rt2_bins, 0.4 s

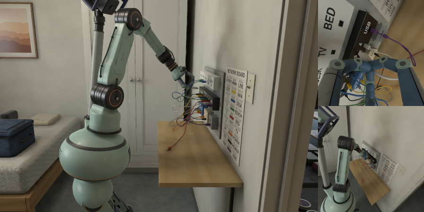R 485 163 1125, 60 -29 -74, -68 29 -67, 1, tips 0 -8 131, 8 2 133, -8 2 133. Base. Camera -119 -1138 1344, 29 93 -23, 96 -30 1

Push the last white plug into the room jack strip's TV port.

0 168 141 142 122 122 155 252 128 128 128 128 128 128 128 128 128 128 128 128
